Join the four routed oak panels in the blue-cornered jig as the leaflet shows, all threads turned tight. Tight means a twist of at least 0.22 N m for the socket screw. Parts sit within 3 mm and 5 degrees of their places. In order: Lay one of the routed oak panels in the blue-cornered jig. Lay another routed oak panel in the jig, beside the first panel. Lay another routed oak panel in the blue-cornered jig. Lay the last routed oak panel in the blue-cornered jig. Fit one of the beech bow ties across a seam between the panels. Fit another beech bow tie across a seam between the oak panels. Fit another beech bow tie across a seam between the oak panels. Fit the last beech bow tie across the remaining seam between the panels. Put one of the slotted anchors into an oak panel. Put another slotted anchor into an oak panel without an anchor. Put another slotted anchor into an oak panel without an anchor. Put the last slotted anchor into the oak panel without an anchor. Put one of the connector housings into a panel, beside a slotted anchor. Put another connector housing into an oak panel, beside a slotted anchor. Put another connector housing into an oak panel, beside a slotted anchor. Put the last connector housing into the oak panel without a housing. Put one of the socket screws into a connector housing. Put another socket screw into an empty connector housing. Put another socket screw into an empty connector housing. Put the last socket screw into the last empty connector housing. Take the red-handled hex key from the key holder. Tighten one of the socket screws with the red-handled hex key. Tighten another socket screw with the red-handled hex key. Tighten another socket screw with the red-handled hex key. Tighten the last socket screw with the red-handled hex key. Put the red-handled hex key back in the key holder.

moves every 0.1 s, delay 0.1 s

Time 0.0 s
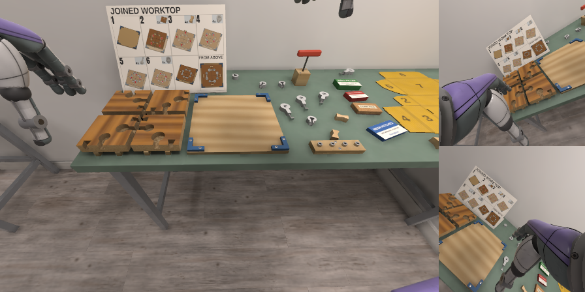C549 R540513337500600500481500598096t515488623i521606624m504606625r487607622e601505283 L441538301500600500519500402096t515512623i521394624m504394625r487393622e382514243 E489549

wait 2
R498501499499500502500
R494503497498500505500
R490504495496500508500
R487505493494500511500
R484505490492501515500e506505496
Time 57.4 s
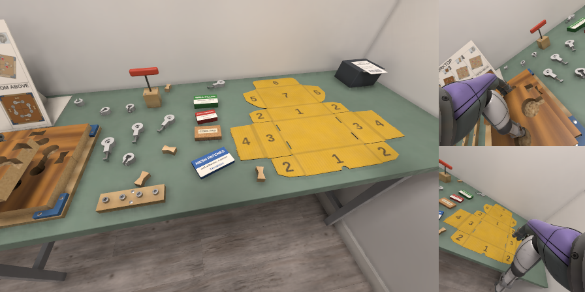C549 R594526291500600500498500600096t515488623i521606624m504606625r487607622e624522215 L384565298500600500522500402076t515497624i524406625m506406625r490458556e376528201 E489549

L478503493500470500500
L476505492500466500500
L476506492500465500500
L476506492499465500500
L474506492499465501500
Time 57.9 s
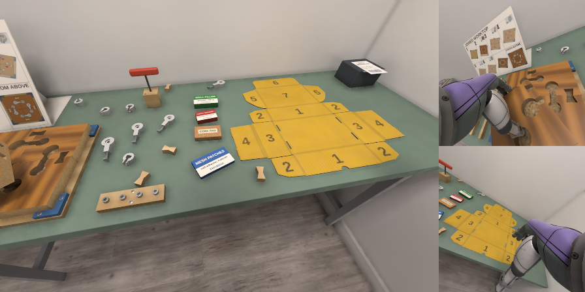C549 R594526291500600500498500600096t515488623i521606624m504606625r487607622e624522215 L372567295500600500573500431076t515497624i523406625m506406625r490458556e376528203 E489549

L475506492499465501500
L475506492500464500500i500526499m499524497r500499500
L475506492500465500500
L477506492499467500500
L480507493499471500500
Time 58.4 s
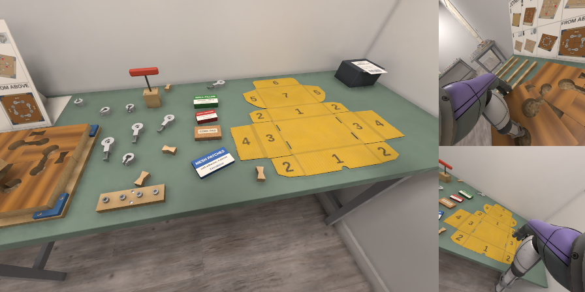C549 R594526291500600500498500600096t515488623i521606624m504606625r487607622e624522215 L358571290500600500600500491076t515497624i525407625m506407625r490457556e375530212 E489549

L487516496500481500500
L493525497500490500500e499501505
L497524499
L499517500500499500500
L500510500
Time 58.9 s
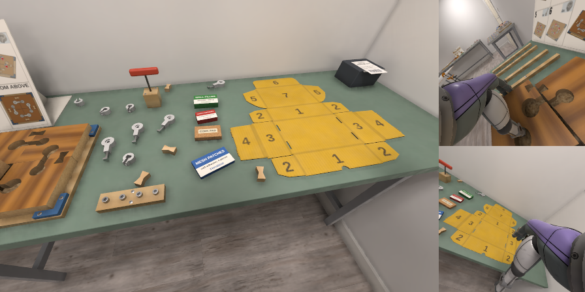C549 R594525291500600500498500600096t515488623i521606624m504606625r487607622e624522215 L353581288501600500599499516076t515497624i525407625m506407625r490457556e375532217 E489549

hold
hold
hold
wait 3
L503500502
L504501504
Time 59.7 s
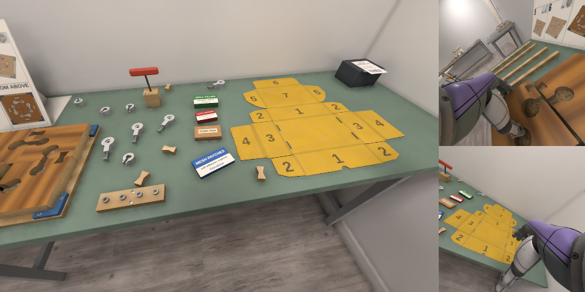C549 R594525291500600500498500600096t515488623i521606624m504606625r487607622e624522215 L353583289501600499599500516076t515497624i525407625m506407625r490457556e375533217 E489549

L503504504
L502506502
L501506501
L501505500
L501504499
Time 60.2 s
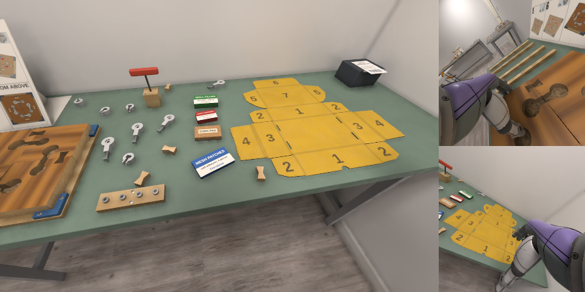C549 R594525291500600500498500600096t515488623i521606624m504606625r487607622e624522215 L354586290501600499599500516076t515497624i525407625m506406625r490457556e375533219 E489549

hold
hold
hold
L500495500
L500491500
L500489500
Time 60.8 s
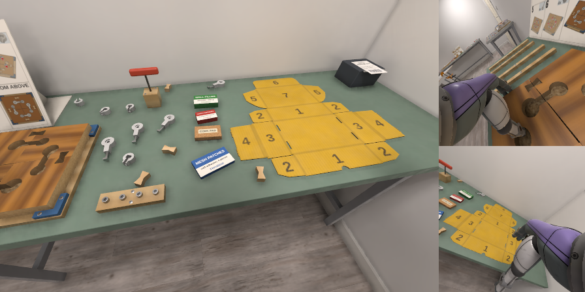C549 R594525291500600500498500600096t515488623i521606624m504606625r487607622e624522215 L354586290501600499599499516076t515497624i525407625m506407625r490457556e375533219 E489549

L500490500t504453491i497526499
hold
L500497500
hold
hold
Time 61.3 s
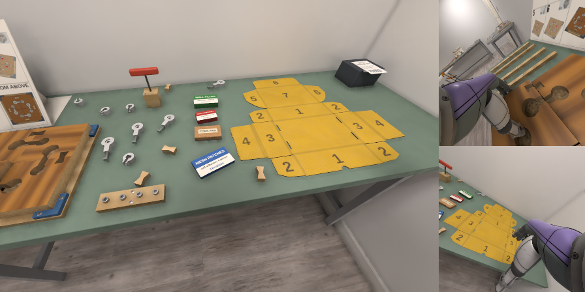C549 R594525291500600500498500600096t515488623i521606624m504606625r487607622e624522215 L354583290501600499599499516076t516497624i523406625m505407625r490457556e375533218 E489549

hold
L500503501
L501507501500501500500
L501508501
L500507500
L500505500
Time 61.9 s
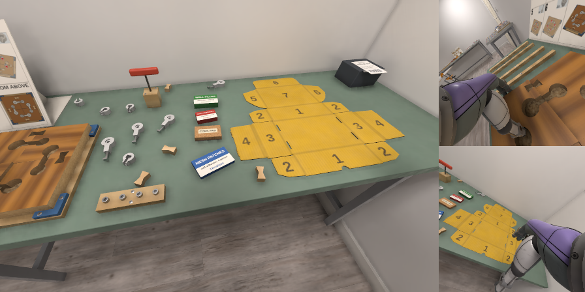C549 R594525291500600500498500600096t515488623i521606624m504606625r487607622e624522215 L354585290500600499599500515076t516497625i523406625m505407625r490457556e375533219 E489549

Lt502453491
hold
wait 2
L501499499500501500500
hold
hold
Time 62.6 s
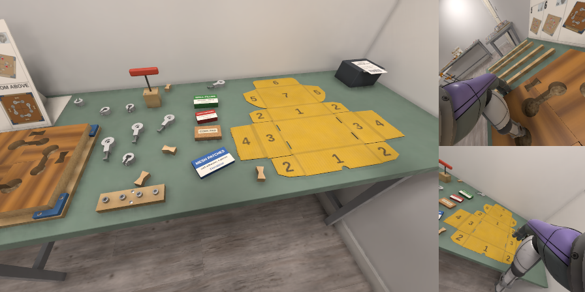C549 R594525291500600500498500600096t515488623i521606624m504606625r487607622e624522215 L354586290501600499599500515076t516497625i523406625m505407625r490457556e375534218 E489549

Lt501453491i499526499
hold
hold
L500499500500501500500
L499499500
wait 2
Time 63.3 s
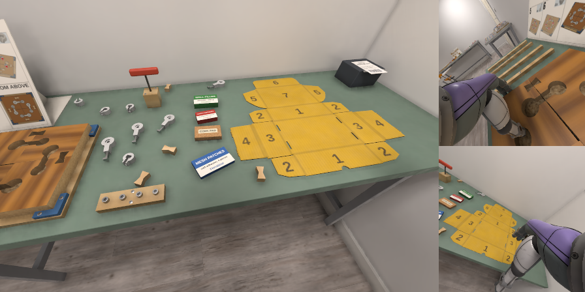C549 R594525291500600500498500600096t515488623i521606624m504606625r487607622e624522215 L354586290501600499599500514076t515497624i523406625m505407625r490457556e375534218 E489549

hold
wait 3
L500499500500499500500
L500499500500498500500
hold
hold
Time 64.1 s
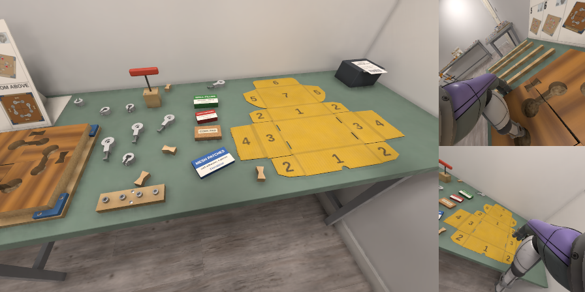C549 R594525291500600500498500600096t515488623i521606624m504606625r487607622e624522215 L354586290500600499599500515076t515497624i524406625m505406625r490457556e375534219 E489549

hold
hold
L500499501
L500499501500499500500
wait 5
E508500
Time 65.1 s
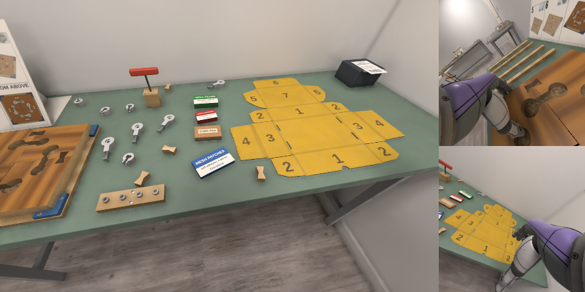C549 R594525291500600500498500600096t515488623i521606624m504606625r487607622e624522215 L354586290500600499599500516076t515497624i524406625m505406625r490457556e375534219 E489549

E532500
E564501
E595501
E613501
E613501
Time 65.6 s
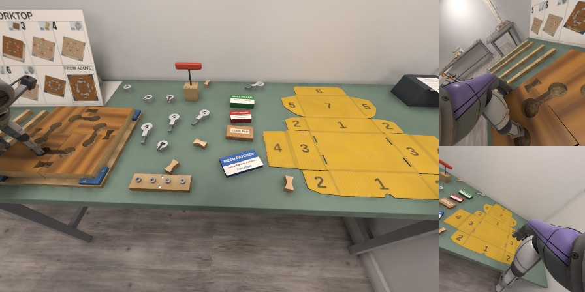C549 R607525262500600500526500597096t515488623i521606624m504606625r487607622e615522181 L376586328500600499599500488076t515497624i524406625m505406625r490457556e377534254 E505549

E594501
E560501
hold
hold
hold
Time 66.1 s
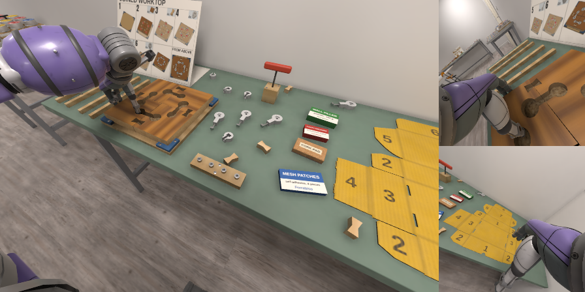C549 R611525218500600500561500579096t515488623i521606624m504606625r487607622e587522140 L424586368500600499587500451076t515497624i524406625m505406625r490457556e396534299 E528549

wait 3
L500500500t502462495i499521500m500519498
L500501500t501485500i500508501m500508500
Lt500501500i500499500m500499500
Lt500501500i500499500
Lt500501500i500498500m500498500
Lt500501500i500498500m500498500
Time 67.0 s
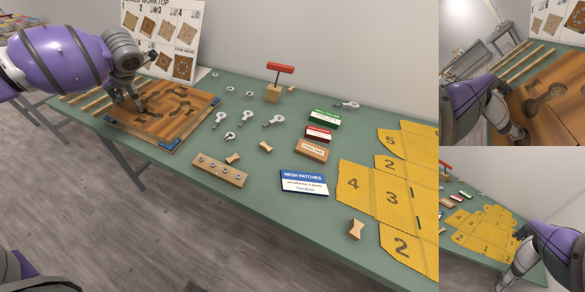C549 R611525218500600500562500578096t515488623i521606624m504606625r487607622e586522140 L425586369500600499587500450082t515501624i524404625m506404626r490457556e396534300 E528549

L500499500t500504500i500495500m500495500r500501501
Lt500506500i500496500m500495500r500502505
L500498500t500503500i500499500m500498500r500501505
L500496500i500503500m501502500r500501505
L500490500r500501505
L500485500t500499500i500501500r500501504
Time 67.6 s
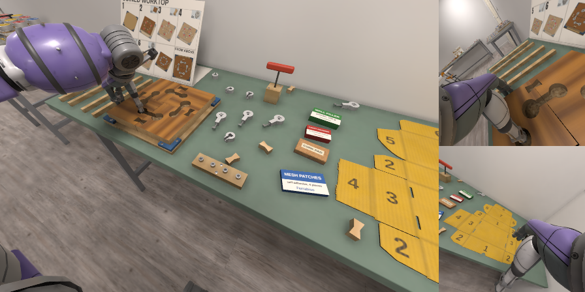C549 R611525218500600500562500578096t515488623i521606624m504606625r487607622e586522140 L425585369500600499587500450089t515505624i524402625m506401626r490459562e396534300 E528549

L500482500r500501503
L500483500
L500490500
hold
L500500500
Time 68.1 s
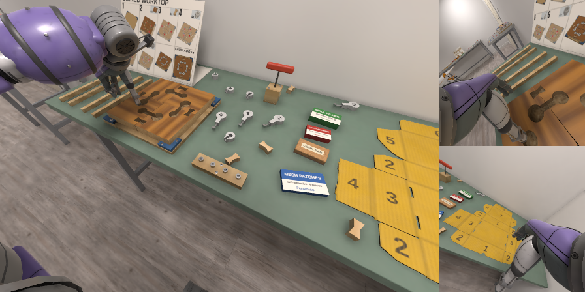C549 R611525218500600500562500578096t515488623i521606624m504606625r487607622e586522140 L425578369500600499587500450087t515504624i524402625m507402626r490460566e396532300 E528549

hold
L500499500t500496500i500503500m500502500
L500492500t500491500i500508500m500508500
L502486499500501500500t500487500i500512500m500511500
L511486493500507500500t500488500i500512500m500512500
L522489486500514500500t500488500i500512500m500512500
L532495478500522500500t500489500i500512500m500512500
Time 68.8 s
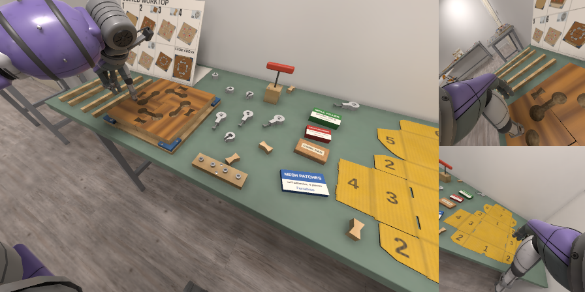C549 R611525218500600500562500578096t515488623i521606624m504606625r487607622e586522140 L427573368500600499585500447063t515492624i524414625m507413626r490460566e396532300 E528549

L540500473500527500500t500494500i500506500m500508500
L547502469500531500500t501491499i499505499m500505498r500500499
L552503466499534499500t500501500i500502500m500502500r500500501
L554503466499536499500t500497500i500503500m500503500
L554502469500535499500t501488498i500506499m500507499r500500499e504498506
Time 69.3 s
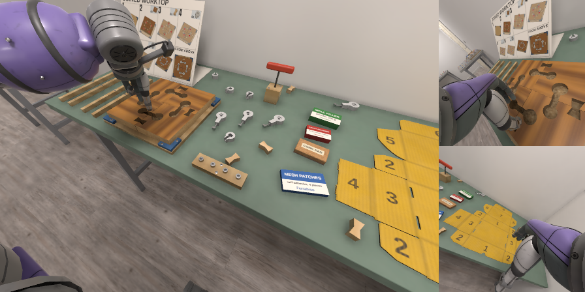C549 R611525218500600500562500578096t515488623i521606624m504606625r487607622e586522140 L449572352499600500546500411039t515480624i523426625m507425625r490460565e393531297 E528549

L556503470500536500500t500499500i500501500m500502500r500499500
L556502472499535500500t500492499i500505500m500505499r500500499
L558503472499536499500t499505501i500498501m500498501r500500501
L558503473499536499500
L556503473499535499500e525503521
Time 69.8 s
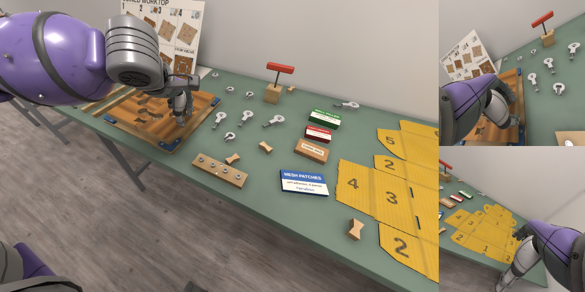C549 R611526218500600500562500578096t515488623i521606624m504606625r487607622e586522140 L479574336499600500481500402028t515474624i524431625m507431625r490460566e400532304 E528549

L557502469500536499500e528502522
L553502466500536499500
L550502463499535500500
L549502460499535500500
L548502458500534499500e542504518
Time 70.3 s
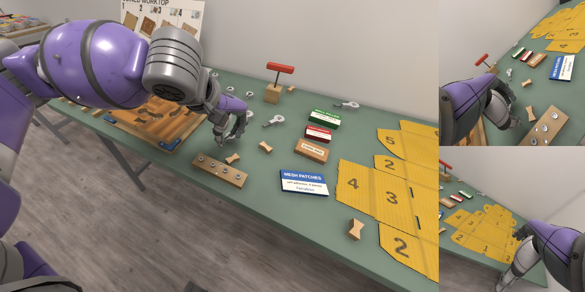C549 R611525218500600500562500578096t515488623i521606624m504606625r487607622e586522140 L508575318499600500424499435035t515478624i523428626m507428625r490460566e416535315 E528549

L548503458500533499500e545503517
L548503459499534499500e551504514
L549502461499535500500e554505512
L551502462499535500500e559505508
L552503464499535499500e560505503
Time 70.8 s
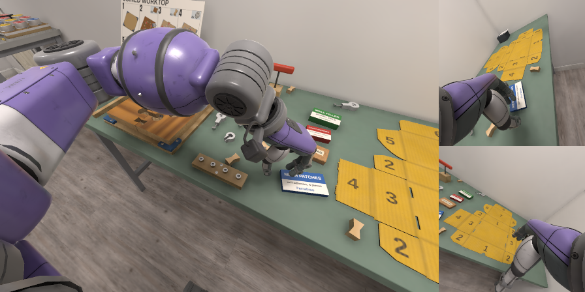C549 R611525218500600500562500578096t515488623i521606624m504606625r487607622e586522140 L534576296499600501400499494035t515478624i523428626m507428625r490460566e442537324 E528549

L553503465500535499500e562503498
L550502467500533499500
L544503471500529500500
L535508477500523500500
L526514483500517499500
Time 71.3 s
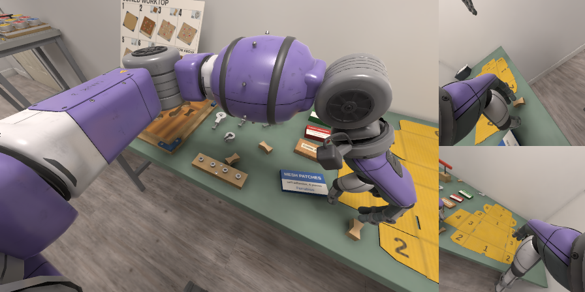C549 R611525218500600500562500578096t515488623i521606624m504606625r487607622e586522140 L559577278499600500413499549035t515478624i523428626m507428625r490460566e475539321 E528549

L514517491500510499500
L505517497
L500511500
L500503501
hold
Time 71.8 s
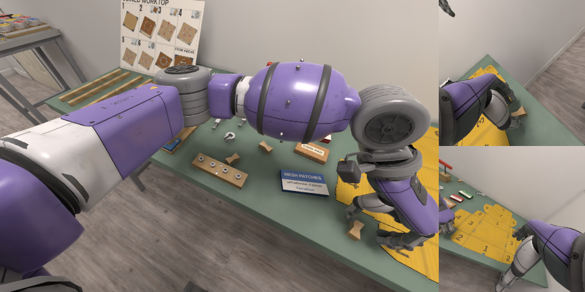C549 R611525218500600500562500578096t515488623i521606624m504606625r487607622e586522140 L568585272500600500426500567035t515478624i523428626m507428625r490460566e484544317 E528549

hold
hold
L499506502t500495500i500506500m500505500
L499512503499500500500
L499514503t500495500i500506500m500505500
L500512501t500496500i500506500m500505500
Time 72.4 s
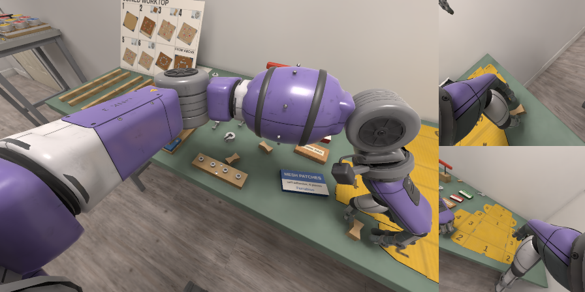C549 R611525218500600500562500578096t515488623i521606624m504606625r487607622e586522140 L568588273500600500426500567028t515475624i523432626m507432625r490460566e484546317 E528549

L500508500t500496500i500506500m500505500e500500500
Lt500496500i500506500m500505500
Lt500496500i500506500m500505500
Lt500496500i500506500m500505500
Lt500496500i500506500m500505500
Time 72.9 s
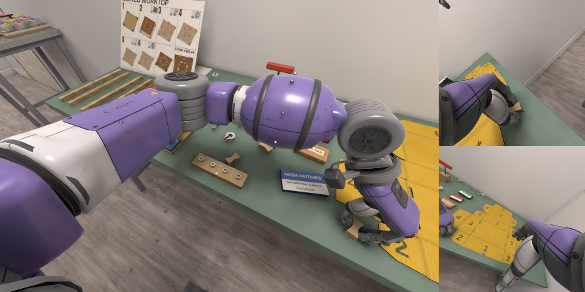C549 R611525218500600500562500578096t515488623i521606624m504606625r487607622e586522140 L568591273500600500426500567014t515469624i524441626m507439625r490460566e483547317 E528549

Lt500501500i500502499m500503500
Lt501495499i499503499m500502499r500500499
Lt501490497i499504498m499503498r500500497
Lt501486496i499506498m499504497
Lt501488496r500500497
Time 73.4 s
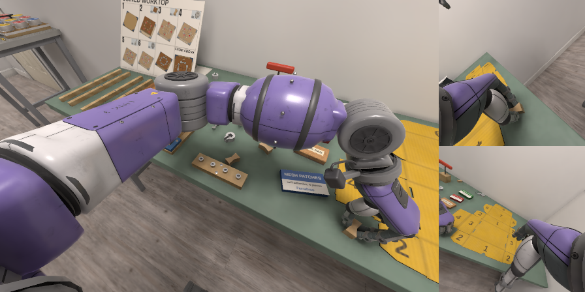C549 R611525218500600500562500578096t515488623i521606624m504606625r487607622e586522140 L568591273500600500426500567010t515468625i524444626m506442626r490460565e483547317 E528549

Lt501488497i499507498m500506498r500500497
hold
L500499500r500500497
L500492500
L500483501r500499497
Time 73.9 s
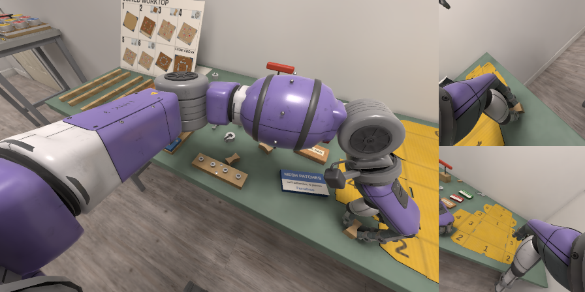C549 R611525218500600500562500578096t515488623i521606624m504606625r487607622e586522140 L568591273500600500426500567009t515467624i524445626m506442626r490460561e483547317 E528549

L496471502500498500500
L490465506500495500500
L474473516500489500500r500499498
L457487525500483500500e449489516
L448494530500479500500e435492514
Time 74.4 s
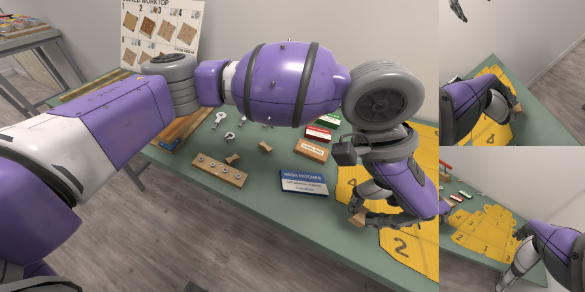C549 R611526218500600500562500578096t515488623i521606624m504606625r487607622e586522140 L562578277500600500420500560009t515467625i524445626m506442626r490459557e477540321 E528549

L446498532500478501500e431495508
L445499533499477501500e429496501
L444500533499477501500
L444499532500477501500
L445499532500477501500
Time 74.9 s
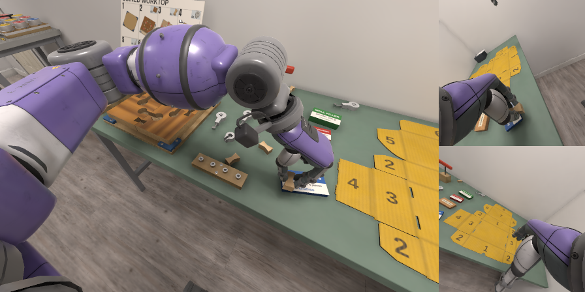C549 R611525218500600500562500578096t515488623i521606624m504606625r487607622e586522140 L533576294500600499402501522009t515467625i524445626m506442626r490458556e440537324 E528549

L446499532500478501500
L445499533500477501500
L444499533500477500500
L446499532500478500500
L445500533500477501500
